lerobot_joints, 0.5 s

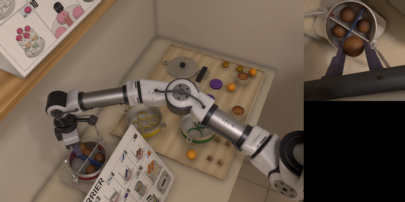R joints 11 103 -107 51 -66 87 166, 891 160 1005, -5 3 -100, -77 64 5, 40. Torso joints 687. Base. Camera 329 494 1954, 36 -52 -78, -85 -52 -5
{"j1.pos": 11.1, "j2.pos": 103.5, "j3.pos": -107.0, "j4.pos": 50.5, "j5.pos": -65.9, "j6.pos": 87.1, "j7.pos": 166.1, "grip.pos": 36, "t1.pos": 686.7, "forward.pos": 0.0, "left.pos": 0.0, "turn_left.pos": 0.0}

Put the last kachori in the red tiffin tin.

{"j1.pos": 4.7, "j2.pos": 99.5, "j3.pos": -108.5, "j4.pos": 40.7, "j5.pos": -67.4, "j6.pos": 86.4, "j7.pos": 163.3, "grip.pos": 33, "t1.pos": 686.7, "forward.pos": 0.0, "left.pos": 0.0, "turn_left.pos": 0.0}
